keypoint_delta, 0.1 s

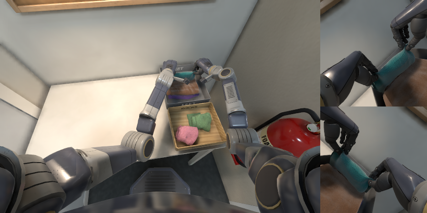R 212 566 616, -23 86 46, -38 -52 77, 3, tips 16 31 124, 21 49 125, 5 48 126, -13 47 122, -27 49 109. L 78 563 603, 11 86 50, -19 51 -84, 4, tips 12 -28 124, 19 -46 124, 4 -49 126, -13 -47 122, -28 -48 110. Base. Head 0 58. Camera 1507, 0 85 53, 100 0 0

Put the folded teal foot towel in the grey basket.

R499502498501498502504503495t501516495i499489496m500494497r500500500 L500502498501498502499503495t506481494i500509497m501507496r500499500 B500500500
